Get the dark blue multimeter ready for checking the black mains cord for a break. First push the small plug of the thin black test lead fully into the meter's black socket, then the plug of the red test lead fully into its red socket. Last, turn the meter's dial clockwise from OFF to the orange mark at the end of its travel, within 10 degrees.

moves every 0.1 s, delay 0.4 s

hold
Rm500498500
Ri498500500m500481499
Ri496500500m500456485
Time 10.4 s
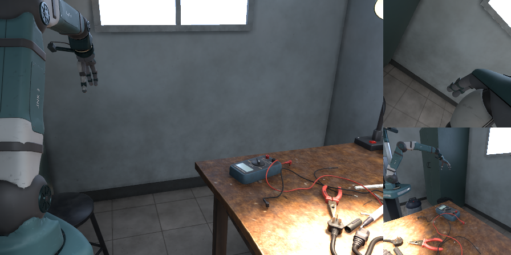C520 R406556510500600500490500600096t515488623i521606624m504606625e423497394

Ri495500500m501444462
Rm502458456
Ri498500500m502481468
hold
Rm501498493
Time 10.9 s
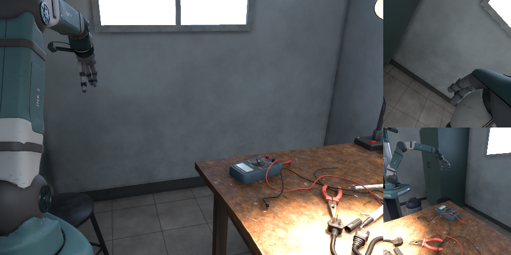C520 R406556510500600500490500600086t515488623i518605624m504574618e423497394

Rt500501500i499499500m500500495
R506501496500501500500t500511501i499489501
R515503491500503500500t500514501
R525505484500504500500t500515501i500485501
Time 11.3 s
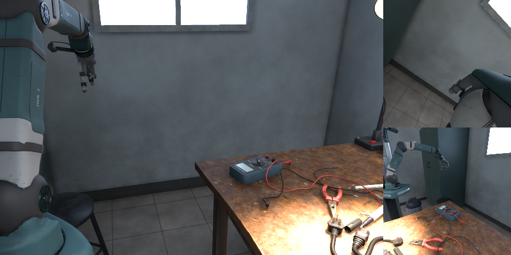C520 R406556510500600500490500600071t515488623i516605624m506543579e423497394

R533506479500506500500t500513500i500487500
R541508475500508500500t500513500i500487500
R546509472500509500500t500513500i500489500
R548510470500509500500t500505500i500496500
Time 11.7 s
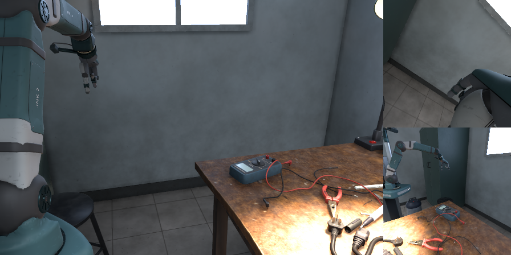C520 R410557508499600500493500600055t515499624i515595625m506544574e423496392

R549509470499510500500t501516498i502484498m500500498
R550509470499510500500t500502500i500496500m500499500
R550510470499511499500t500502500m500500501
R550510470500511499500m500500501
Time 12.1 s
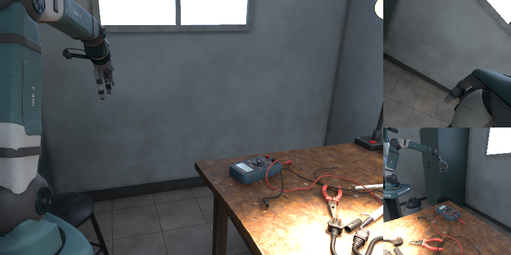C520 R427561497499600501504499600032t515514624i515579625m506544574e427492382

R550510470500511500500
R551510470499512500500
R551510470499512500500
R551510470500512499500
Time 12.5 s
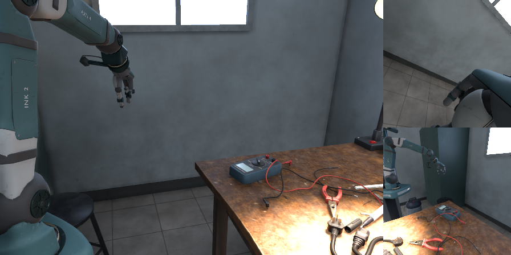C520 R447565485499600500520500598024t515519624i515574625m506543574e430490373

R551509469500513499500
R552509469499513500500
R552510469499513500500
R551511469499513499500
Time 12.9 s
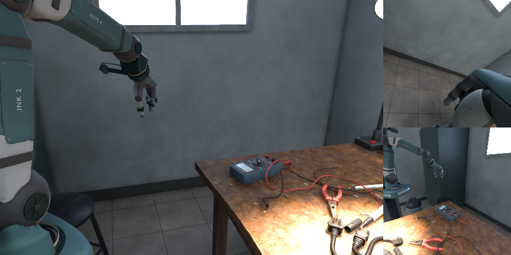C520 R467569473499600500536500593025t515519624i515574625m506543574e431489367

R551510468500513499500
R551509468500513499500
R552509468500513499500
R551510468499513500500
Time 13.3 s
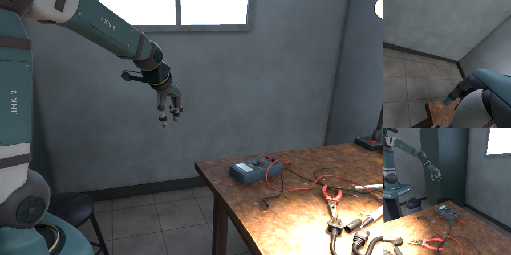C520 R490574460499600500555500583025t515519624i515575625m506543574e433489365

R551510468499512500500
R551510468500512499500
R551510468500512499500
R551510468500511499500
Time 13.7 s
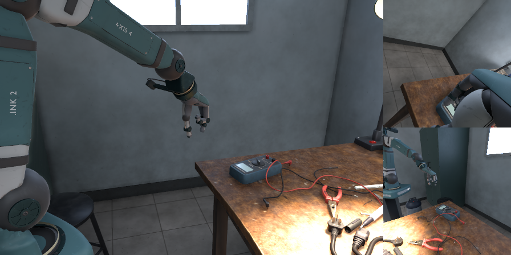C520 R507577450500600501568500573025t515519624i515575625m506543574e436489366

R550510468499511499500
R547509469500510500500
R544508472500509500500
R538507476500507499500
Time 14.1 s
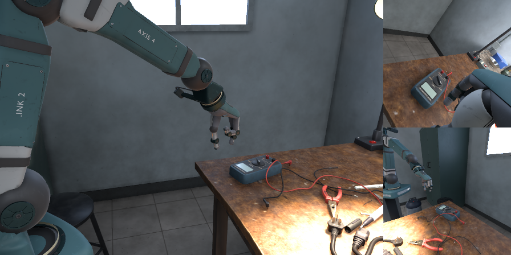C520 R528582438499600500580500560025t515519624i515575625m506543574e443491368

R531506479500506499500
R524505483500505499500
R519504487
R512502492500502500500
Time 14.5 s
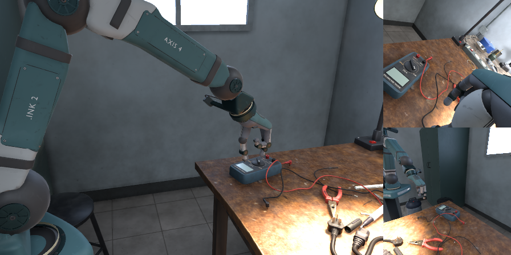C520 R546585427499600500587501548025t515519624i515575625m506543574e453493371

R505500496500501500500
hold
hold
R500502499t500502500i500499500
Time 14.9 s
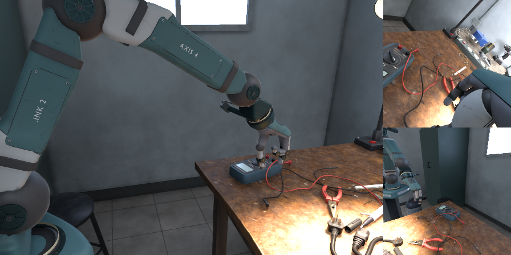C520 R555587421500600500590500543025t515519624i515575625m506543574e459496371

R499510499t500504500i500497500
R497520498t500508499i501492499m500500498
R496528498t500503500i500497500m500500499
R495532497t500498500i500501500m500500501
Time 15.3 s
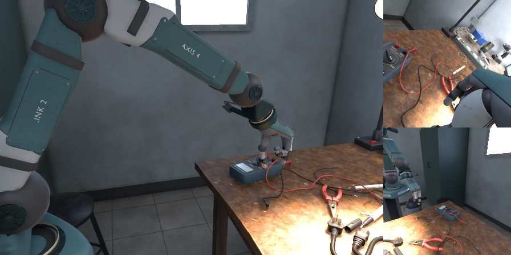C520 R556587421500600500590500543025t515519624i515575625m506543574e460496371

R496531497
R496528497m500500501
R497522498
R498515498
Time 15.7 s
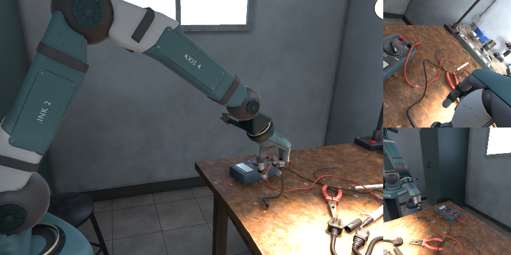C520 R555596420500600500590500543017t516525624i516570625m506543573e462497372

R499508499
hold
hold
hold
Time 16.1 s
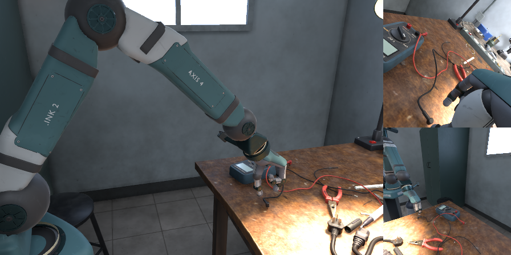C520 R553607419500600500590500543022t515521624i515572625m506543574e466500374

R501506500t500505500i500491500
R502512500
R502516500500500500500i500495500
R501516500t500504500i500497500
R500513500
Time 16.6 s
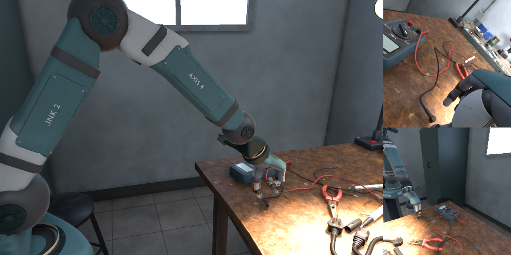C520 R553608419500600500590500543022t515521624i515572625m506543574e467500374

R500509500t500503500
R500504500t500499500
R500501500t500504499i500494498m500500499
Rt500503500i500499500m500501500
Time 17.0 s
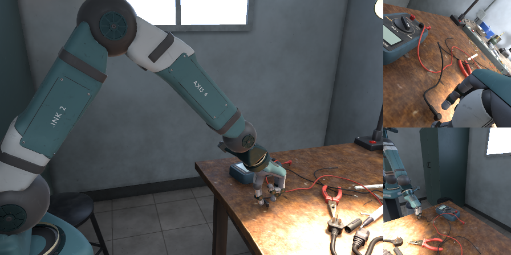C520 R554614419500600500591500543013t516526624i516565625m506543574e470503376

Rt500504499i500496499m500500499
Rt499502501i500499501m500500501
Rt499503501i500497501
Ri500497501
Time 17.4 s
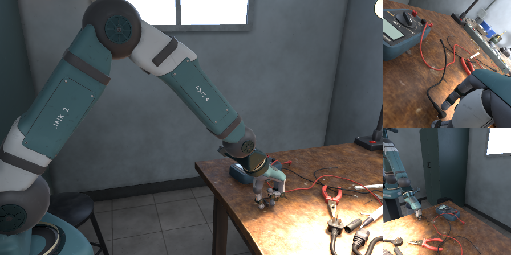C520 R554617419500600500591500543010t516528624i516563625m506543574e471504376

Rt500505500i501495500
Rt500506500i501493500
Rt500506500
Rt501507498i501492497m500500499
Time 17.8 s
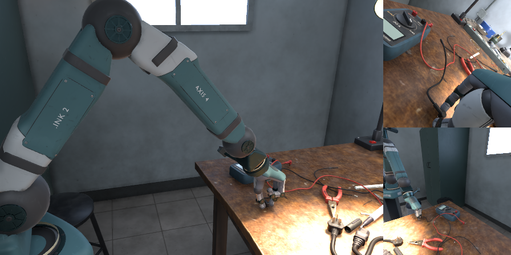C520 R554617419500600500591500543005t515532624i516560626m506543574e471504376

Rt502513495i503486494m500500497
Rt502519492i503481491
Rm500500497
Rt503519493i504481492m500500497
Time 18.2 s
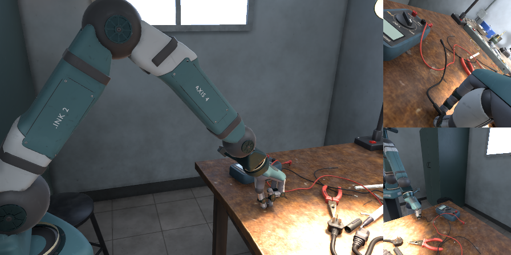C520 R554616419500600500591500543000t515535625i516557627m506543575e471503376

Rt503519493m500500497
Rm500500497
hold
R500495501m500500497
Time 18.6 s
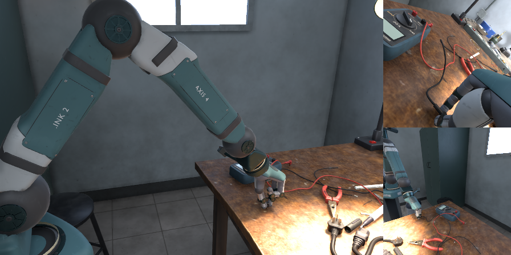C520 R554617419500600500591500543000t515536624i516555626m506543572e471503376

R501485503
R502473506500499500500
R502464508m500500497
R505460515500498500500
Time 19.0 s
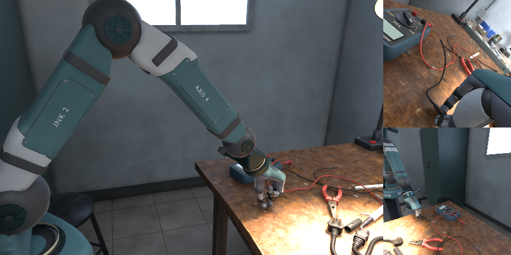C520 R554617419500600500591500543000t515537624i516555626m506544568e471503376

R508460524500496500500
R512467535500495499500m500501498
R514478544501494499500
R515489549501494499500
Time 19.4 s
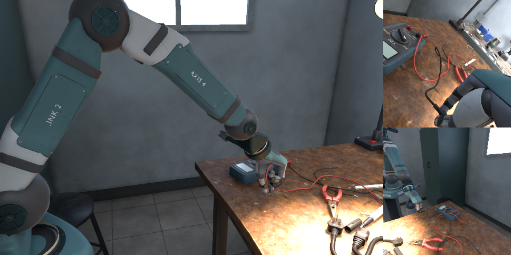C520 R555604422500600500590500544000t515537624i516555626m506544565e467501375

R516495552501494499500
R516499552501494498500
R515502551501494498500
R514505548501495498500
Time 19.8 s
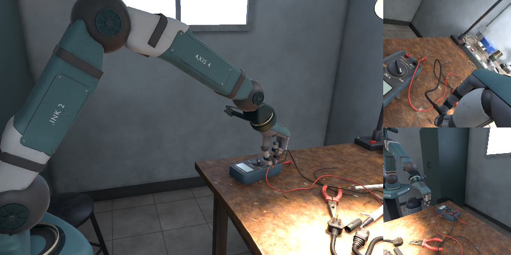C520 R560592440501600500586499551000t515537624i516555626m506545563e468503380

R513509543501496498500
R510513535501497499500
R508517525501498499500
R505518517
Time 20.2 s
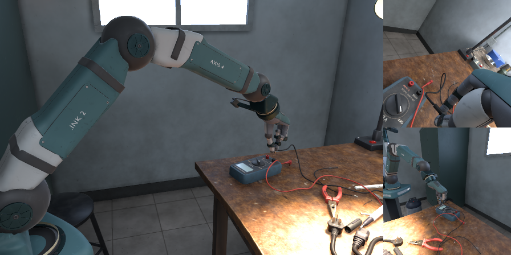C520 R566592458502600501581498558000t515537624i516555626m507545563e474510388

R503516511501499499500
R501511506
hold
hold
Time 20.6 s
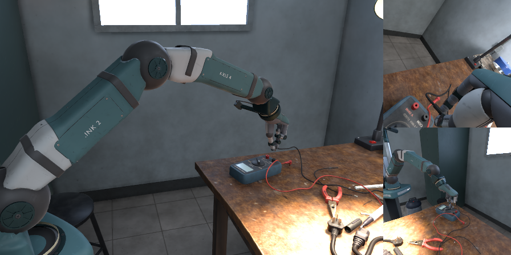C520 R570598471503600502579496561000t515537624i516555626m507545563e480521397

R500500500
Rt504519493
R500502500
R499505500
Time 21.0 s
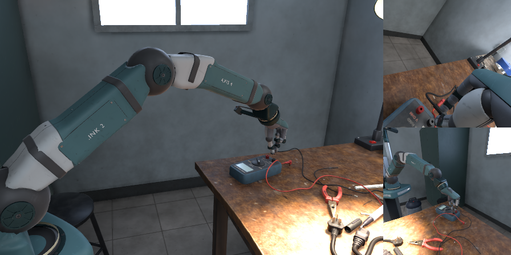C520 R570602474503600503578496562000t515537624i516555626m507545563e482525399

R499507499
R500507499
R500506500
R500505500
R500504500
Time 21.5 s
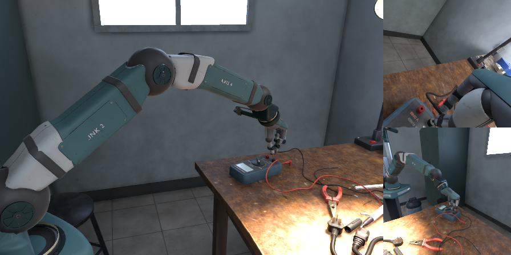C520 R570603474503600503578495562000t515536624i516555626m507545563e482525399

R500504500
R500504500
R500504500
R500505500
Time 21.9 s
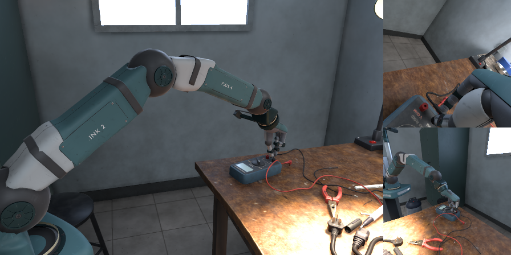C520 R570605474503600503578496562000t515536624i516555626m507545563e482526399

R500506500
R500506500
hold
hold
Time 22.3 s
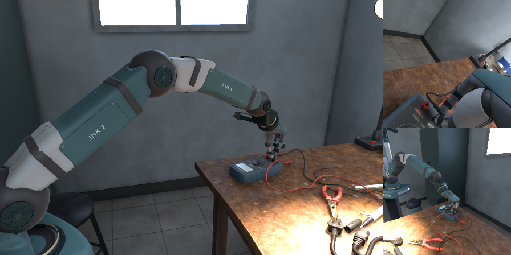C520 R570606474504600503578495562000t515536624i516555626m507545562e483526400

R501505499503506503500
R501505498507512505500
R501505498509514506500
R501505498510514506500
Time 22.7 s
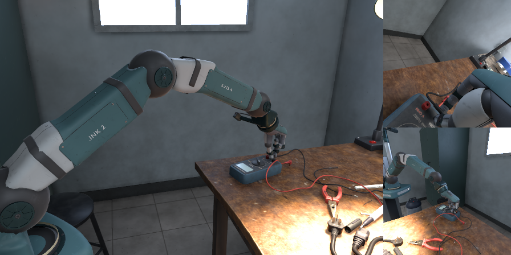C520 R570607474504600503578495562000t516537624i516555626m507545562e483526400

R500505498511515506500
R500505497511515505500
R500505497511514504500
R499505497512513504500
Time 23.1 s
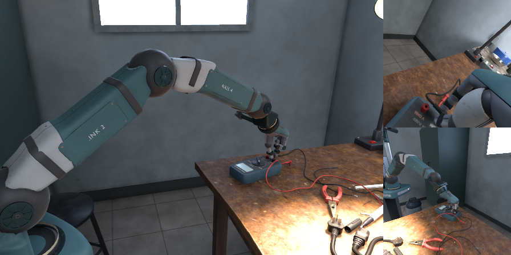C520 R570607474498599513587495549000t516537624i516555626m507545562e483525399

R499505498512513503500
R499505498512512503500
R499504499508508502500
hold
